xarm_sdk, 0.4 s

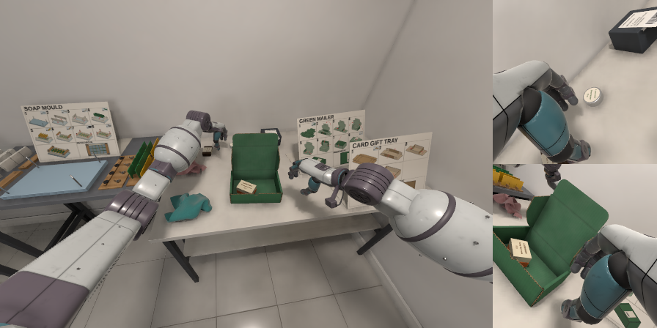R 650 -169 946, 29 17 -94, 80 49 34, 50, tips 21 22 153, 30 93 154, 6 93 154. L 998 210 881, 11 -4 -99, -97 21 -12, 68, tips 22 -14 153, 30 -102 154, 6 -102 155. Base. Head 4 42. Camera 208 6 1431, 74 5 -67, 7 -100 0
right.set_servo_cartesian([650.3, -169.0, 946.0, 160.3, 0.2, 121.3])
right.set_gripper_position(357)
right.move_thumb(21.3, 22.4, 153.0)
right.move_index(29.5, 92.8, 154.5)
right.move_middle(5.6, 92.9, 154.2)
left.set_servo_cartesian([997.8, 209.6, 881.2, -173.1, -0.9, -102.4])
left.set_gripper_position(485)
left.move_thumb(21.6, -13.9, 153.4)
left.move_index(30.1, -102.1, 154.4)
left.move_middle(5.8, -102.2, 154.7)
base.move(0.0, 0.0, 0.0)
head.move(3.9, 41.9)

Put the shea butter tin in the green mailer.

right.set_servo_cartesian([650.2, -169.0, 946.2, 160.3, 0.1, 121.4])
right.set_gripper_position(356)
right.move_thumb(21.4, 21.7, 153.4)
right.move_index(29.8, 93.0, 154.6)
right.move_middle(5.7, 93.6, 154.9)
left.set_servo_cartesian([1069.7, 164.0, 866.7, -172.3, -0.2, -102.1])
left.set_gripper_position(484)
left.move_thumb(21.6, -14.2, 153.3)
left.move_index(30.1, -101.8, 154.4)
left.move_middle(5.8, -101.9, 154.8)
